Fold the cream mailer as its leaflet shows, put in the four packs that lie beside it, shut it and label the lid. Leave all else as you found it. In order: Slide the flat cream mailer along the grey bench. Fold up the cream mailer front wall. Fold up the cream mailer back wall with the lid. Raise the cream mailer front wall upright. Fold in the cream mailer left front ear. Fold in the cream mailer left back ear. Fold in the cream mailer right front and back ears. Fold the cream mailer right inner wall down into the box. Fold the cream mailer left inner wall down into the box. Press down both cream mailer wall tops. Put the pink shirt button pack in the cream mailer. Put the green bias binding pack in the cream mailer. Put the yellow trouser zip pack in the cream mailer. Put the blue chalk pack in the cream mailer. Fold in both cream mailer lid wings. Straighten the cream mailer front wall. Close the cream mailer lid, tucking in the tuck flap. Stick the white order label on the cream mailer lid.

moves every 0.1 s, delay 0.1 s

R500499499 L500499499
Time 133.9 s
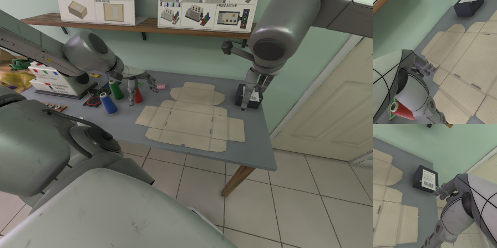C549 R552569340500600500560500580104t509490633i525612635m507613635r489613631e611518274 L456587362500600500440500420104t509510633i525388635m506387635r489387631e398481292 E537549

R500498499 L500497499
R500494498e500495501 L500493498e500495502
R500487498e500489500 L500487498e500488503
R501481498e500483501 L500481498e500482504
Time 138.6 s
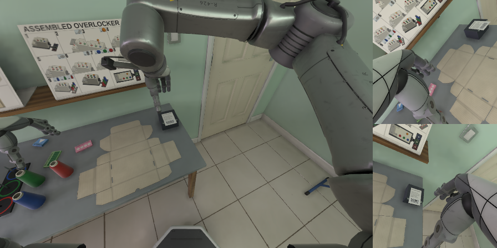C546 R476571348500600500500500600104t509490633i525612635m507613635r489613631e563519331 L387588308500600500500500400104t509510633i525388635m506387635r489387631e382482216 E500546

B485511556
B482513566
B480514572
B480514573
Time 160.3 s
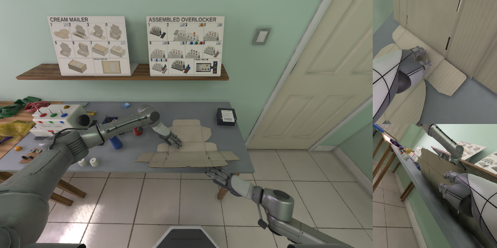C546 R540666306456585529429447547039t530605601i529655605m504666610r481656605e638609224 L462670374479598506406478525040t530395601i529345604m505334609r481344605e398597313 E500546

R564487493496497494500 L517447472502478520500m501512510
R563485495496497494500 L525451466500475517500m499492492
R559481502 L533459462498473514500m498486487
R554476510498499497500 L538467460497471512500
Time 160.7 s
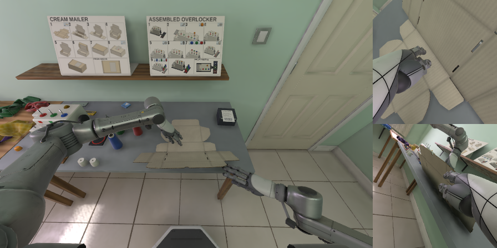C546 R567660304462590523423456546039t530605601i529655605m504665610r481656605e651584221 L469650361455589495411454493034t530395601i529345604m506344620r481343605e397588318 E500546

R549472516 L542472460496470511500m499494493
R544471519 L544476460496469509500
R527481513 L542484462494469505500
L539492464492467499500
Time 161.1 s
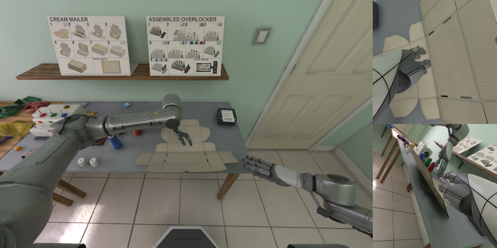C546 R587650311463591521422458546039t530605601i529655605m504665610r481656605e654570223 L487639343450581470429442461039t530395601i529345604m505335610r481343605e411588323 E500546

R500498500 L536501467490466492500
L533507469488465488500
L532510472488464486500
R500499503500499500500 L531512473490466487500
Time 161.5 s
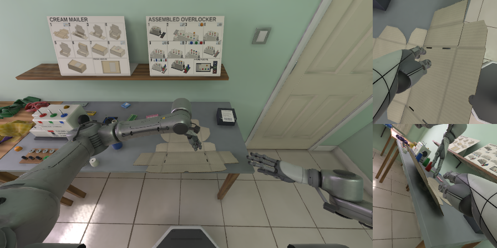C546 R588649311464591521422458546039t530605601i529655605m504665610r481656605e654569224 L501639331476579443445441441039t530395601i529345604m505335610r481343605e414597320 E500546

R502501524500494499500e500513526 L521519473500478491500
R504502548500490498500e499519551 L509526472510490497500
R505503562499487498500e495523568 L503530474516496500500
R506502565499486498500 L501530477519497501500
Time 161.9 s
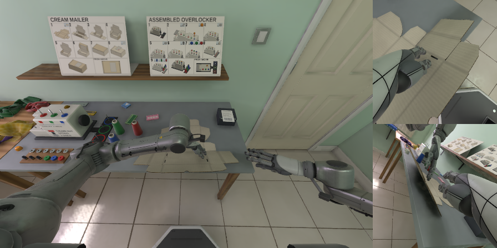C546 R589650321463591519418459540039t530605601i529655605m504665610r481656605e654574234 L512647320506580440460447425039t530395601i529345604m505335610r481343605e413612311 E500546

R503503564499486497500 L501530479520498501500m500499500
R499504561499487497500 L502531481520498501500
R490511555500491498500 L502532484520498500500m500500501
R481519548 L501532488519497500500m500501501
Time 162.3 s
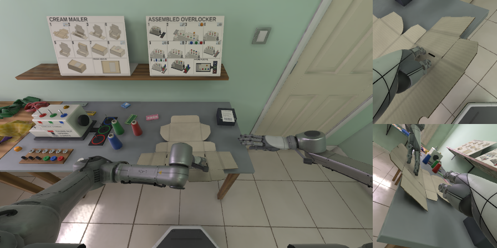C546 R590652347462592510411461523039t530605601i529655605m504665610r481656605e647584263 L513660312507593464464469412040t530395601i529345604m505333609r481343605e412622300 E500546

R475525541 L501531491517498500500
R472528538 L501529493515498500500e502514482
R471530537 L500524496509499500500
R471529535 L500517498
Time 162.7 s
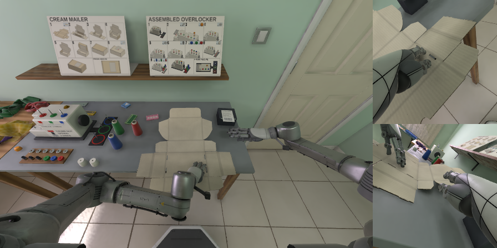C546 R581662366462592508410461520039t530605601i529655605m504665610r481656605e634595282 L514673310508599489468492406039t530395601i529345604m505334610r481343605e413630290 E500546

R480519523 L499510499500500500500
Lm500504505
R500500501501501499500 L499505500r500502503
Lm499505506
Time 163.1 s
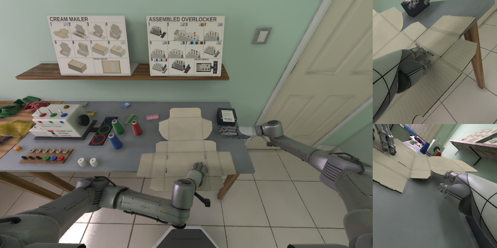C546 R574671376463592508410462520039t530605601i529655605m504665610r481656605e623602292 L515677309509599495468498405041t530395601i529345604m505331606r482342603e414632288 E500546

R498501501 Lm500506507r499503504
R488514509500498500500 Lm500507508
R476528518500496500500 Lr499503504
R463528519 Lm500507508
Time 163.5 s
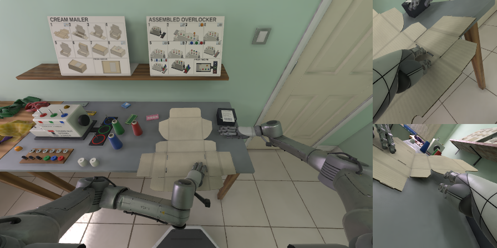C546 R572673378463592508409462519039t530605601i529655605m504665610r481656605e620603295 L514677310509600496468499405041t530395601i529345604m505331606r481342604e413632288 E500546

R456517515 Lr500504503
R452509510 Lm500507509r500506506
R453504508 Lm499508509r499504504
R467491503501498499500 Lm499509510r499503503
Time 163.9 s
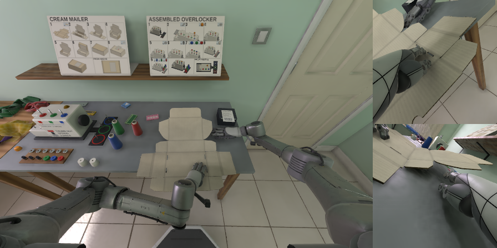C546 R556682384463593507409462517039t530605601i529655605m504665610r481656605e604609304 L515677310509600496468499405040t530395601i529345604m505332607r481343604e413632288 E500546

R485477497500495499500 Lm500508509
R495467490500492498500 Lm500509510
R495462484500489498500 Lm500510510
R496464476500485498500 Lm500510511r500503503
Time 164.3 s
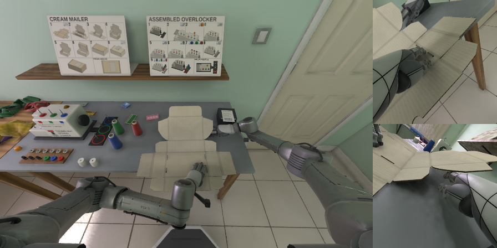C546 R547675383464593505407464511039t530605601i529654605m504665610r481656605e606605306 L515676310509600496468499405040t530395601i529345604m505332608r481343605e413632288 E500546

R498469468499483497500i500501499 Lm500510511r500503504
R500477463500485494500 Lm500511511r500504504
R501484461500488490500i500501499
R502492461500494486500 Lm500511511r500503503
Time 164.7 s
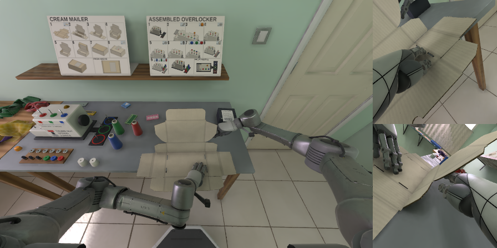C546 R546662372470595499405470491040t530605601i528655604m504665610r481656605e616595305 L515676310509600496468499405040t530395601i529345604m505333608r481344605e413632288 E500546

R502496463501500483500 Lm500511512
R502500465502504481500i503499501
R501503467502505481500
R500508472501505482500i504498503 Lm500512512r500503504
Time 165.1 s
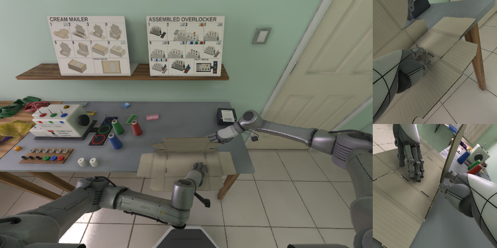C546 R548661355497600500400497490041t530605601i527657602m504665610r481656605e627579302 L515676310509600496468499405040t530395601i529345604m505333609r481344605e413632288 E500546

R499510478500504485500i503497504
R499502496499500496500i502497503
R500492515499496509500i502495505 Lm500513513
R499492529498493518500i503496505 Lr500502502
